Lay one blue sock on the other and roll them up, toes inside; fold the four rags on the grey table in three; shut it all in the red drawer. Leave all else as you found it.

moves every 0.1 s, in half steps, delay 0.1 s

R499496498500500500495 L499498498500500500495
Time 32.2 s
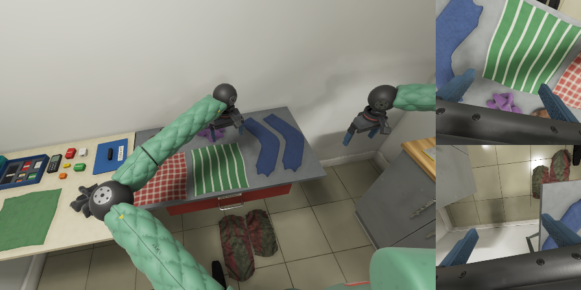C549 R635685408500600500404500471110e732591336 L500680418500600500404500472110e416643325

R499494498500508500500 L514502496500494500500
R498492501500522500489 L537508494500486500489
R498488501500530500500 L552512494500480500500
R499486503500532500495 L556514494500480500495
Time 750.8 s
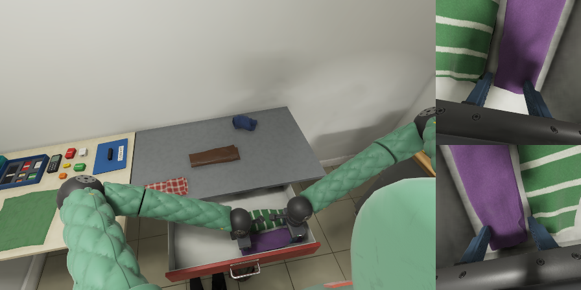C549 R560750338496600496483504598055e666635376 L512750330509600498516497401044e398634325

R488454508501500502506e498472508 L493454507e487464502
R488454508501500502513e498470508 L494454509502500499507e488464503
R488454508e500474507 L494454509502500499500e488466501
R490458507501500502500e499478506 L494458509502500499500e489470498
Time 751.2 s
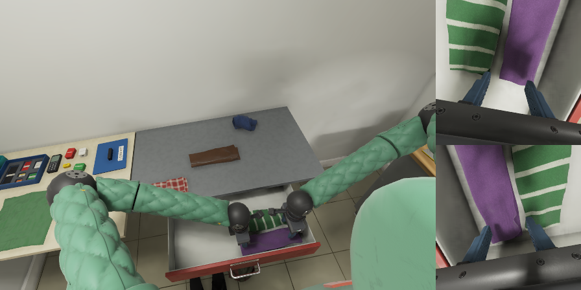C549 R557741340494600496483503599060e666629378 L511741332509600499516498401059e395627324

R493472504 L496472505e493478500
hold
hold
hold
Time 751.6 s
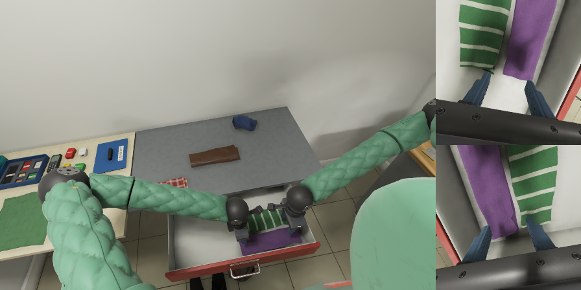C549 R556735341494600497483502599060e667626378 L510735333510600500516498401059e394623324

hold
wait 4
R495480511501500502504 L493480512500500500504
R488462525501500502508 L488462525501500502508
R484454530501500502500 L485454532
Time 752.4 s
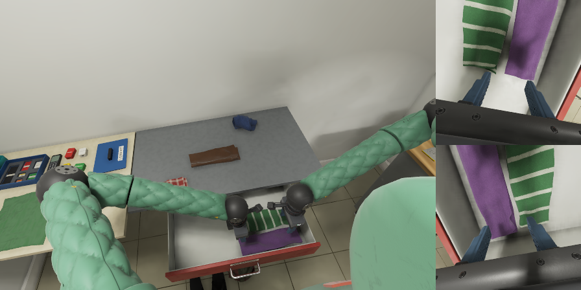C549 R556733343493600497483502599068e667625378 L509733335510600500516498401065e393622324

R484456530501502502504 L486456529502498499504
R486458529502502503500e497468507 L486456529e493462497
R486456529502500503503 L486456529501500502503
R486456529 L487458531
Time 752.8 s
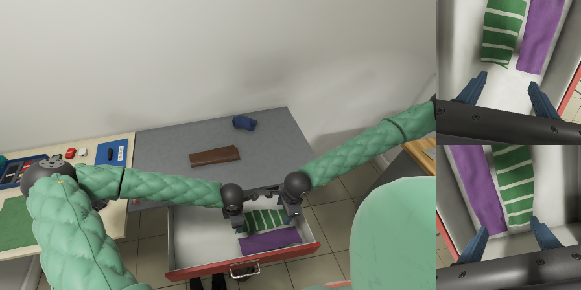C549 R552724350491600498484500599075e668619379 L506723342510600501517499401074e391613323

R484458530501500502504 L485460532501500502504
R479466538502500503500 L481468539
R478478546499500503504 L478476546500500500504
R474480551499500503500e483482511 L476480550e497478499
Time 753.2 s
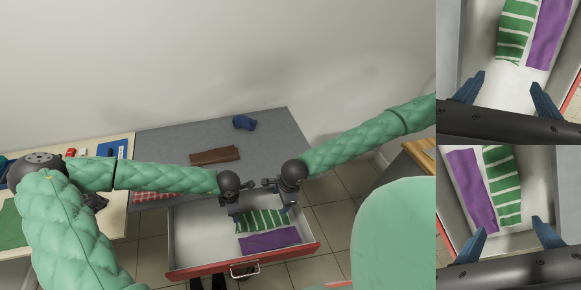C549 R549716358489599499484499599083e668613380 L503716351508600501516500401083e389606323

R474480551499500503504e482480512 L476482550501500502504e499480503
R474480551499500503500e483484511 L475480553e503484505
R474480548501500504503e482490509 L477482549501498502503e502486503
R474480551501500504500e481488511 L477480552e501488504
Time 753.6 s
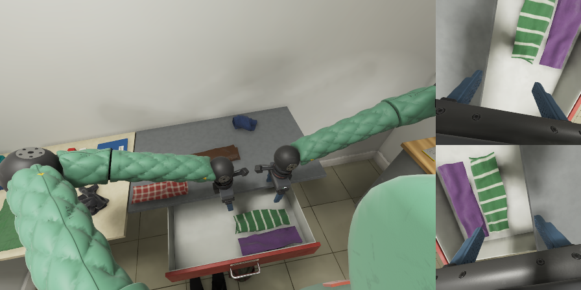C549 R543712370487599498484500599090e666609381 L497712363508600501517500401089e388601322

R474482551499500503500 L476480550500500500500e502490503
R466488554499500503500 L466486554
R457494555501500502504 L459496554501500502505
R454496557501500502500 L453498555
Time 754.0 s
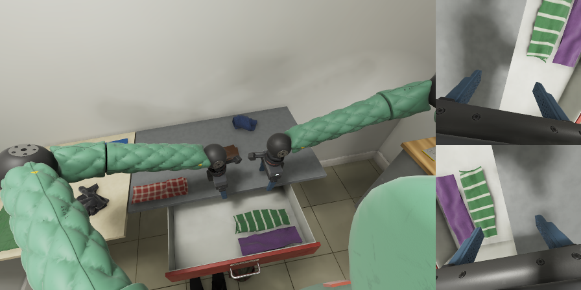C549 R536710382484599497484500599094e662606384 L491709375507600501517500401095e388597321

R455496554 L455498554
R453496555501498502500e450504522 L456498556e502502503
R454496557501498502504e447504521 L456496556500500500503
R457496558e450506519 L456496556
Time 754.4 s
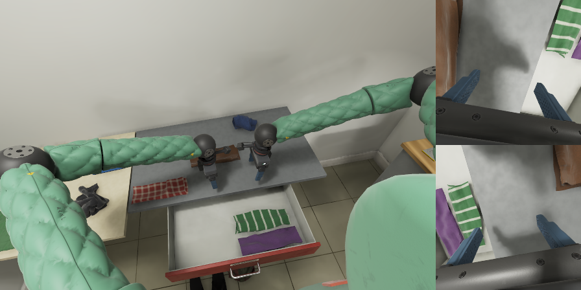C549 R526709395483599497483500598098e653607388 L481710387507600501517500401097e386597320

R456498556499500503500e447508518 L456498556499498503500
R456498556 L457498555
R456496556501500502504 L456496556501500502504
R457496555501500502500 L456496553
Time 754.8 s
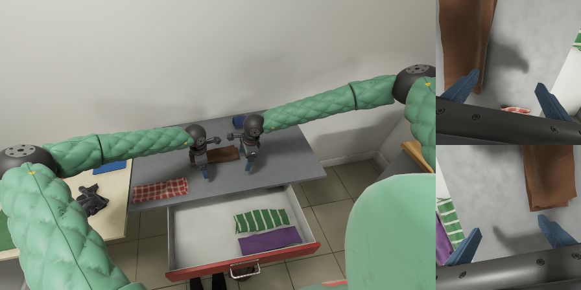C549 R516710408482598496483500598102e643607391 L471710400506600500518499402102e387597321

R457496555 L459496554
R468502550501500502500 L469502552
R482508548 L481508547
R488510547 L488510547e533520531
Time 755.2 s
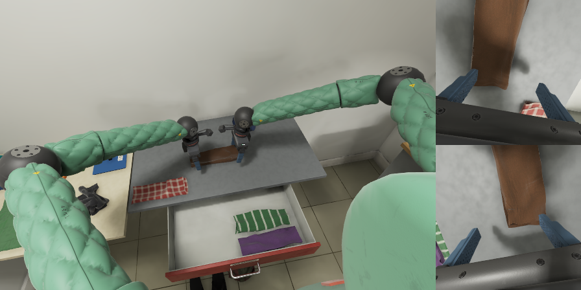C549 R508710420481598496483500598102e634609394 L463711412506600501518500402101e388599322

R489510545500500500503 L489510545501498502503e532524529
R493512526 L493512526e526524524
R499520506 L498520504500500500500
R500512500503500501500 L500512500
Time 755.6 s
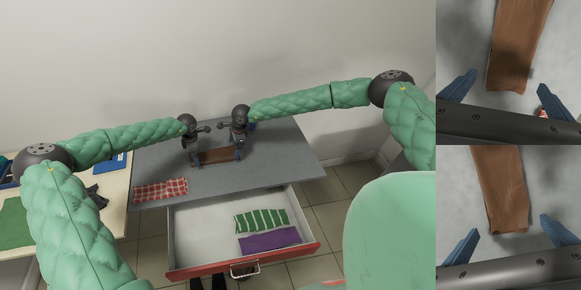C549 R506714428482598496482501598105e629612395 L461714420505600501518500402104e392602326

R502516496 L502516496
hold
R500500500
hold
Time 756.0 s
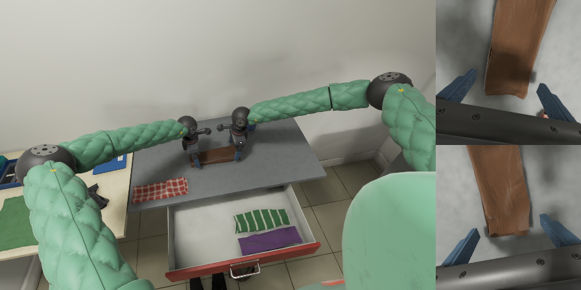C549 R506717428481598497482500598105e629614394 L461717420505600501518500402104e393604327

L499498498
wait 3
R503496498 L503496498
hold
R502496499
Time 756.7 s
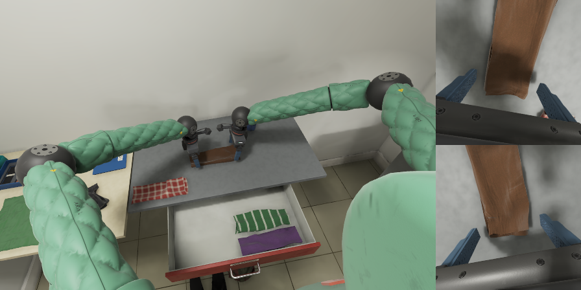C549 R506717428481598497482500598105e629614394 L461717420505600501518500402104e393604327

hold
hold
R498504497e482506502 L499504498
R497512495500502500500e479516502 L499510498500502500500
R497516495e481520501 L498514497
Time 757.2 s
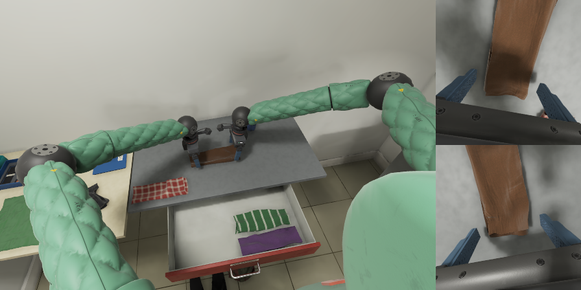C549 R506717428481598497482500598105e628613395 L461717420505600501518500402104e393604327

R497516495 L498516497501502502500
R494514494 L499516498
R496514493500502500500 L499512498500502500500
L499506498
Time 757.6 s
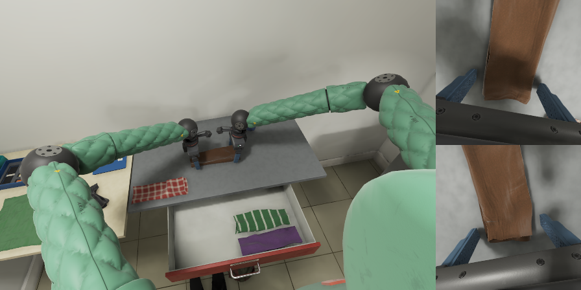C549 R505721428481598497483500599105e627615395 L461721420505600501517500401104e394606327

R501500497
L501496497
hold
hold
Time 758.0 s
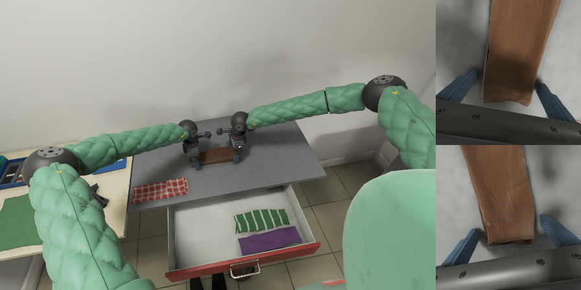C549 R505723427481598497484500599105e626616395 L461723420505600501516500401104e394607327

hold
R499500498500500500496 L501500497500500500496
hold
hold
R502496499500500500496 L500496500500500500496
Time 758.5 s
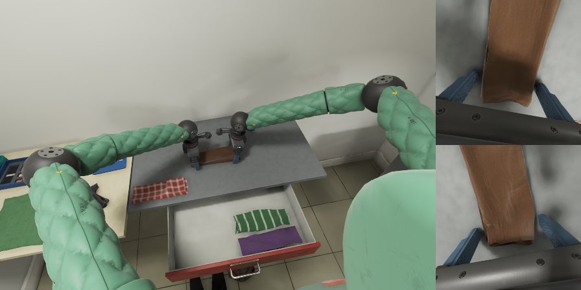C549 R505723427481598497484500599101e626617395 L461723420505600501516500401100e394607327

hold
R501496497500500500496 L501496497500500500496
R501498497
R501498497501500502496 L502496499503500501496
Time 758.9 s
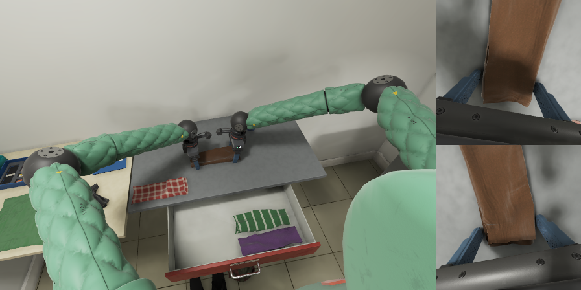C549 R505723427481598497484500599093e626616395 L460723420505600500516500401092e394607327

hold
R502496499500500500496 L501498497500500500496
hold
R499498498500500500496 L499498498500500500496
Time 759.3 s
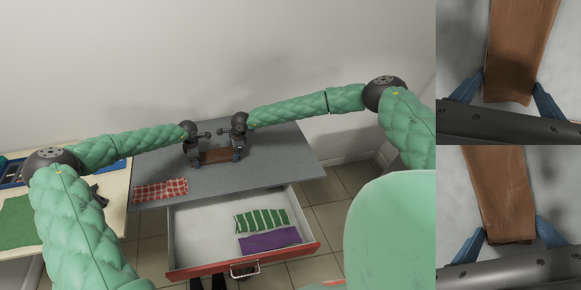C549 R505723427481598497484500599085e626617394 L461723420505600501516500401084e394607327

hold
R501500497500500500497 L501498497500500500497
L502500499
L502500499
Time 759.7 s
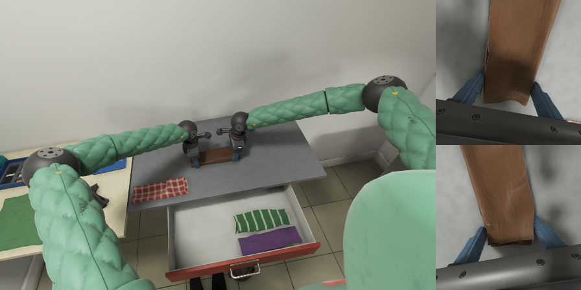C549 R505723427481598497484500599078e626617394 L460723420505600501516500401077e394607327

R501500497500500500496 L502500499500500500496
hold
R499500498500500500496 L502500499500500500496
hold
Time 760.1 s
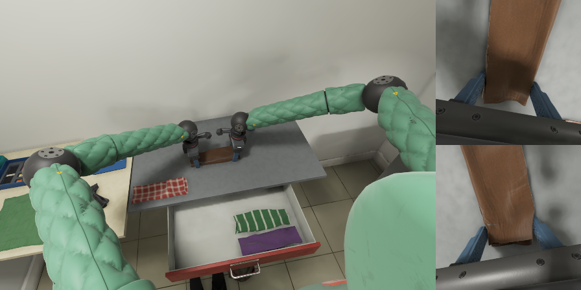C549 R505723427481598497484500599071e626617394 L461723420505600501516500401070e394607327

R501502497500500500496 L501500497500500500496
R501500497
R501500497500500500496 L501500497500500500496
hold
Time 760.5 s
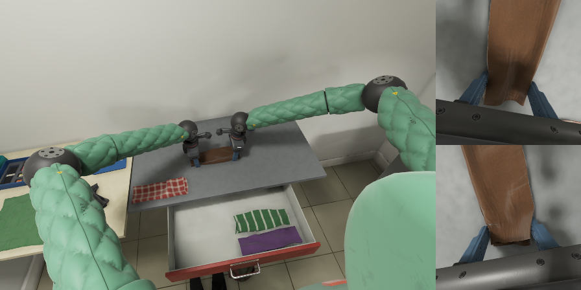C549 R505723427481598497484500599063e626617395 L461723420505600501516500401062e394607327

R501500497500500500496 L501500497500500500496
L501498497
R501500497500500500496 L501498497500500500496
L501500497
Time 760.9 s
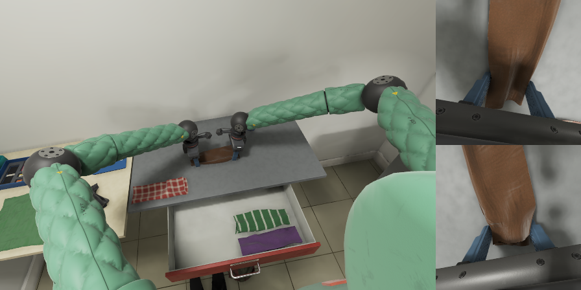C549 R505723427481598497484500599056e626617395 L461723420505600501516500401055e394607327

R501498497500500500497
hold
R502500499
L501498497
hold
hold
L500500500
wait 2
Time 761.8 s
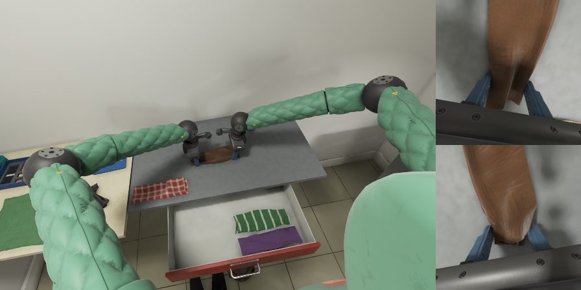C549 R505723427481598497484500599053e626617395 L461723420505600501516500401054e394607327

hold
R499500498500500500496 L501498497500500500496
hold
R501500497500500500496
L502500499
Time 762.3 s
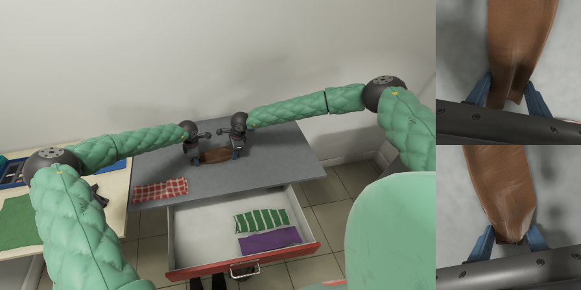C549 R505723427481598497484500599046e626617395 L461723420505600501516500401055e394607327

R502500499500500500496
hold
R501500497500500500496 L500498500
L501498497500500500496
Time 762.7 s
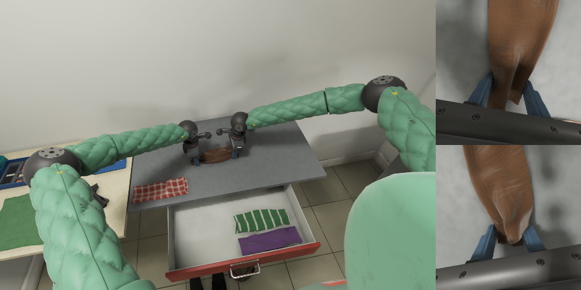C549 R505723427481598497484500599039e626617395 L461723420505600501516500401050e394607327

R501500497500500500496 L501500497
L501500497500500500496
R502498499500500500496
R502500499 L501498497500500500496
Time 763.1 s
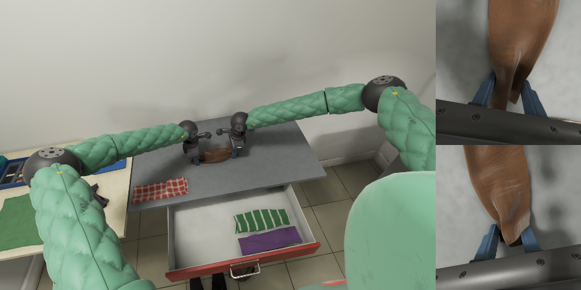C549 R505723427481598497484500599032e626617395 L461723420505600501516500401043e394607327

R501500497500500500497
L502498499500500500496
L502500499
L501500497502500499496
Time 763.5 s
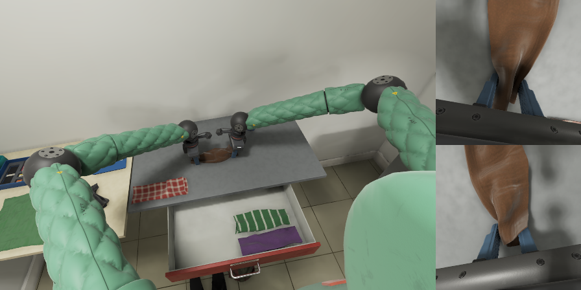C549 R505723427481598497484500599029e626617395 L461723420505600501516500401035e394607327

hold
L499498498500500500497
hold
R502500499500500500503 L500500500
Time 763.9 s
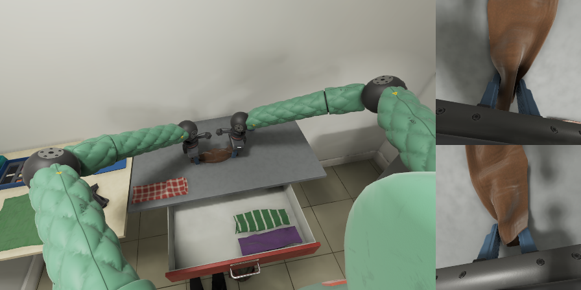C549 R505723427481598497484500599028e626617395 L461723420505600501516500401028e394607327

R502498499500500500496 L502500499500500500496
R501500497500500500496 L502498499
L502498499500500500496
R501500497500500500496
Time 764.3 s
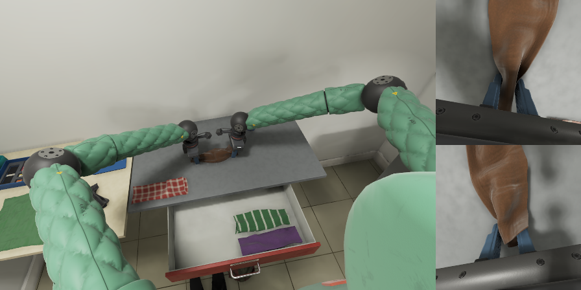C549 R505723427482598497484500599025e626617395 L461723420505600501516500401020e394607327

L502500499502500499496
R500498500501500502496
L501498497500500500496
R502500499500500500496
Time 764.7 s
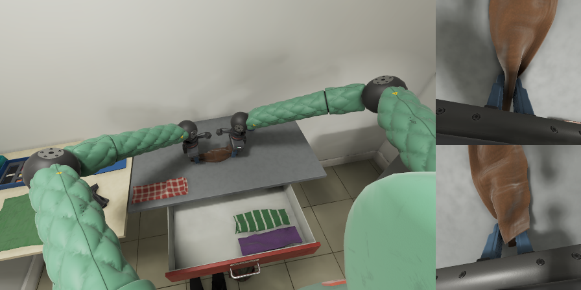C549 R505723427481598498484499599021e626617395 L461723420505600501516500401013e394608327

R501500497500500500496 L500498500500500500497
hold
R500498500500500500496 L502500499501500502497
hold
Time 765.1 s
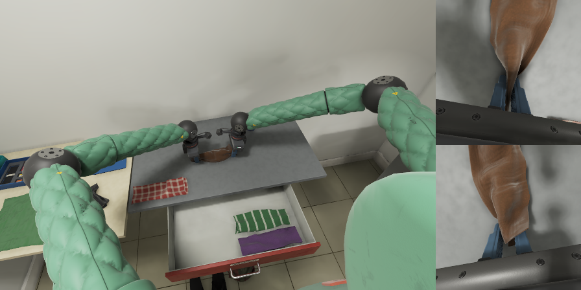C549 R505723427481598497484500599019e626617394 L461723420505600501516500401008e394608327

R501500497
R501500497500500500496 L501498497
hold
R501500497500500500497
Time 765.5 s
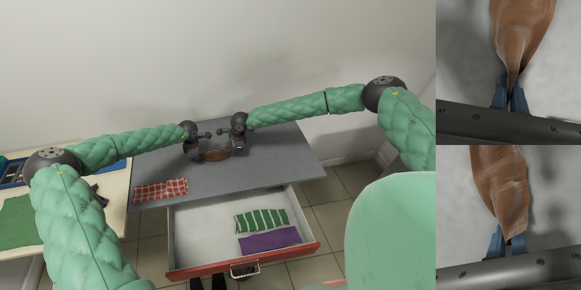C549 R505723427481598497484500599011e626617395 L461723420505600501516500401007e394607327

hold
R502498499 L501500497
hold
R501498497500500500497
R501498497500500500506
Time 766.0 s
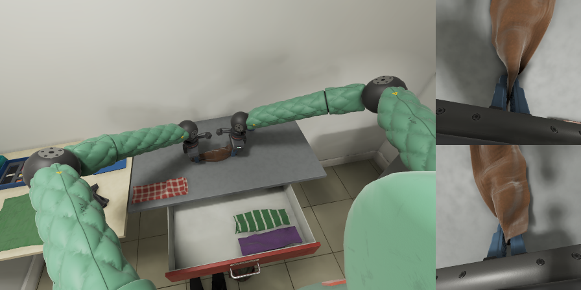C549 R505723427481598497484500599007e626617395 L461723420505600501516500401008e394607327

R501498497500500500506
hold
R502498499500500500506
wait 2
R501496497 L501496497
R502492499 L501492497499500498500
R502488499 L499488498
R501484497 L499484498
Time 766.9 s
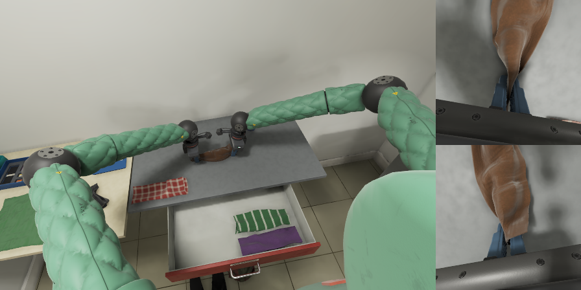C549 R505723427481598497484500599008e626617394 L461723420505600501516500401007e394607327

R501480497 L502478499
R501474497 L502472499
R501470497500498500500 L501470497
R502472499 L502472496
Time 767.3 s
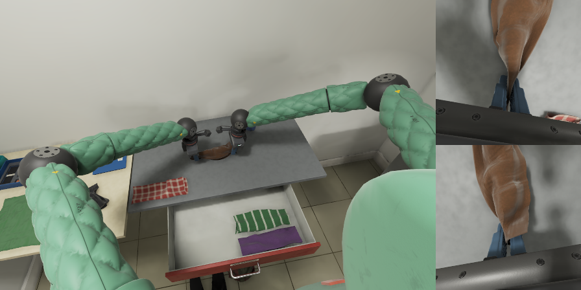C549 R505719427481598497484500599008e627615395 L460719420506600501516500401007e393605326

R502472499 L502472499
R502472499 L500472500
R501482497 L501482497
R501494497
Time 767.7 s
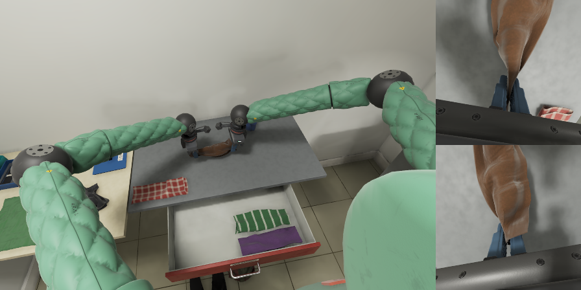C549 R505713427481598497483500599008e629612395 L460713420506600501516500401007e392602325

hold
hold
R495494474 L495494474
R488492450 L488490450
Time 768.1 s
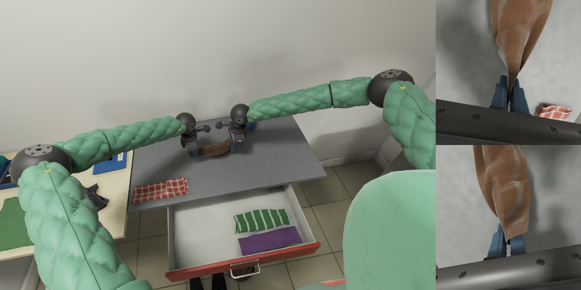C549 R505713427481598497483500599008e629612395 L460713420506600501516500401007e391602325

R484490441 L484490441
R484490441e487508502 L486490440e478496478
R487492444500500500500e485502503 L487492444
R488492443e481502503 L487490444
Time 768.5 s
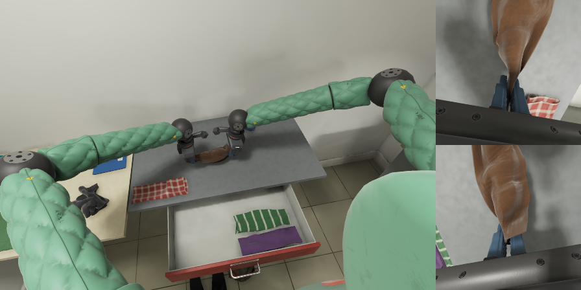C549 R502711416481598497483500599008e628611395 L458711409506600501516500401007e385599318

R487492444e485502503 L487492444
R487492444 L486492442
R487490444 L488492443
R488490443 L488490443
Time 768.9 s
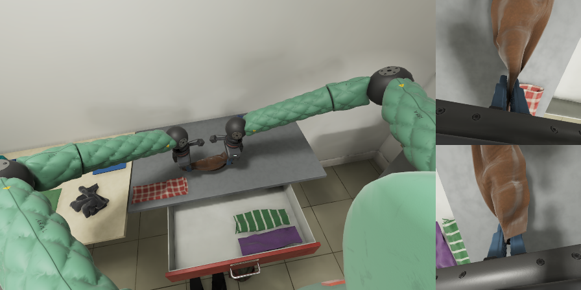C549 R499710404481598497484500599008e627609395 L455710396506600501516500401007e378597310

R489496437 L489494437498498501500
R491500436 L491498436
R493500435 L493500435e479500468
R493498435 L493498435e480502470
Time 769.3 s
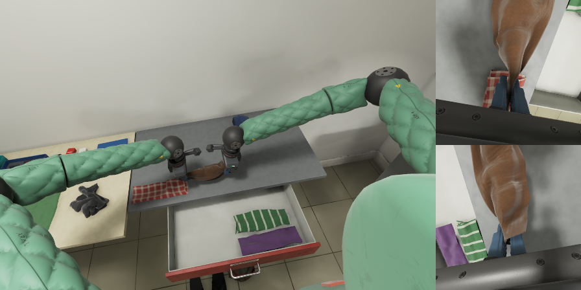C549 R496709390481598497483500599008e624610396 L452709383505600501517500401007e371596300

R494500434e485506503 L494498434e481502467
R493500432e478514503 L492500433e482504469
R493502435e475516502 L493500435e483504463
R492500438 L494498437
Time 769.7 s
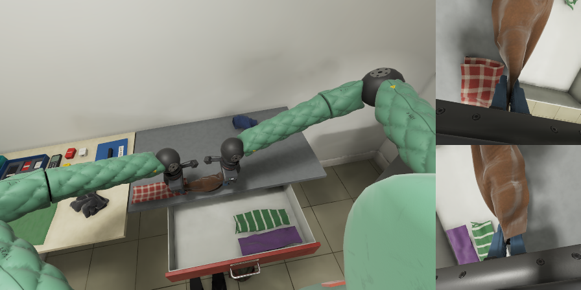C549 R494710376481598497484500599008e621611396 L450710369505600501517500401007e366595291

R496510443 L497508442
R498518451 L500518450
R501522454 L502522456
R502524456 L501524454
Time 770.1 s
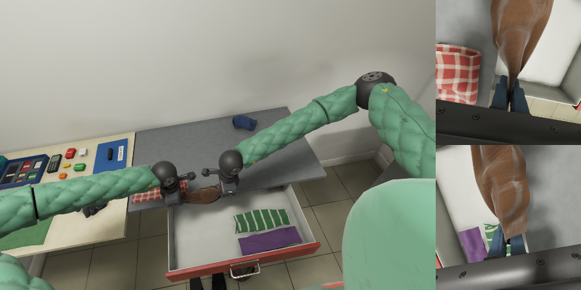C549 R492712364481598497483500599008e617614396 L448712356505600501517500401007e362597283

R501524454 L499524455
R501524454e477524498 L500524457
R503530469503500501500e480520499 L502530467e499528491
R503540483 L502540482e501544497
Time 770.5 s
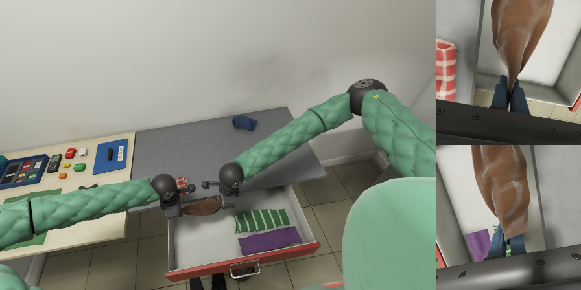C549 R492718354481598497484500599008e613620396 L448718347505600501517500401007e360600278

R503546491500500500500 L502544489e505546504
R504546492 L503544491
R505544489 L505542489
R504542488 L505542489
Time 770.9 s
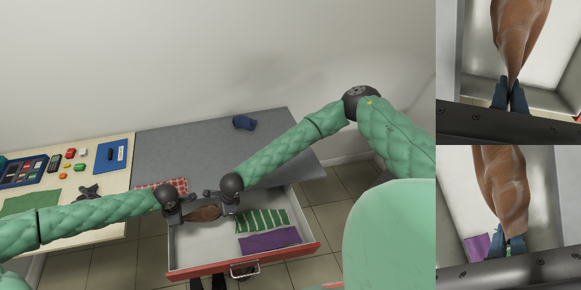C549 R492728352481598497484500599008e611626395 L448728344505600500517499401007e360609277

R503538493 L503540493
R502536496 L501534497
R502534499 L502532499
R502532499 L503532498e511518519
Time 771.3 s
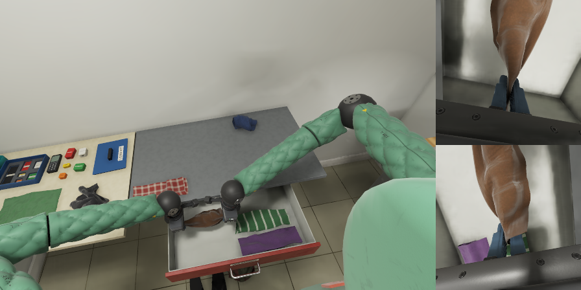C549 R493737350481598497483500599008e610632393 L448737343505600500517499401007e361614278

R502532499 L502532499e509518518
R502530499 L502530499e511516519
R502518499 L501518497e506510513
L502502499
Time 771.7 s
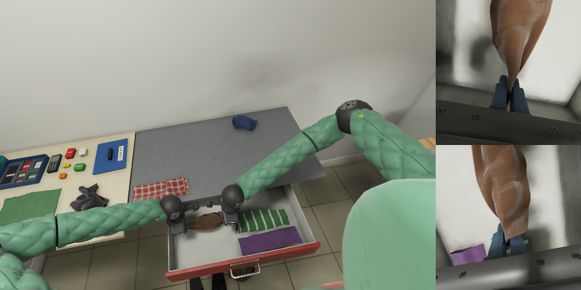C549 R493745350481598497483500599008e609637392 L449745343505600500517499401007e363617281

hold
hold
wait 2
R503498501 L503498501
hold
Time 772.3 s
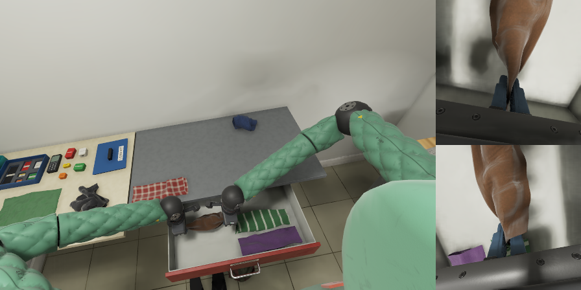C549 R493746350481598497484499599008e609638392 L449745343505600500517500401007e363618281

hold
hold
R503510498 L503508498
R503522498e491510497 L503522498
